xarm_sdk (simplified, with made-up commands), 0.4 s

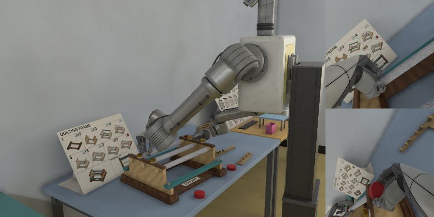R 545 -351 138, 29 96 1, 79 -24 -57, 42, tips 14 21 134, 26 81 135, 6 79 135, -11 46 60. L 638 -32 148, 0 0 -100, -96 29 0, 17, tips 16 -34 134, 26 -67 136, 6 -67 136, -11 -47 60. Base. Camera -211 1291 739, 48 -85 -22, -87 -49 -3
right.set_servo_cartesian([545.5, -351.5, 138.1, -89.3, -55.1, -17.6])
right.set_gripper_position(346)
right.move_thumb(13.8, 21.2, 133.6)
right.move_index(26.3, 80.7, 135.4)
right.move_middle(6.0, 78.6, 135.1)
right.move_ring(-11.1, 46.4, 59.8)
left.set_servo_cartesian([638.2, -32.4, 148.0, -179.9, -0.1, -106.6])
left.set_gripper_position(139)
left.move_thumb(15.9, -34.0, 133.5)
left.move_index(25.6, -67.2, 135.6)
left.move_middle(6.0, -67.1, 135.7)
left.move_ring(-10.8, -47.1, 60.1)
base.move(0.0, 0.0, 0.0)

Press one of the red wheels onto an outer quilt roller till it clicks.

right.set_servo_cartesian([545.4, -352.7, 137.7, -89.5, -55.0, -17.5])
right.set_gripper_position(366)
right.move_thumb(13.7, 19.9, 133.7)
right.move_index(26.2, 81.9, 135.5)
right.move_middle(6.0, 79.8, 135.3)
right.move_ring(-11.1, 46.2, 60.1)
left.set_servo_cartesian([638.0, -31.6, 148.0, -179.9, 0.0, -106.4])
left.set_gripper_position(157)
left.move_thumb(15.9, -33.0, 133.5)
left.move_index(25.4, -68.5, 135.6)
left.move_middle(6.2, -68.3, 135.8)
left.move_ring(-10.8, -46.4, 60.2)
base.move(-0.1, 0.0, 0.0)
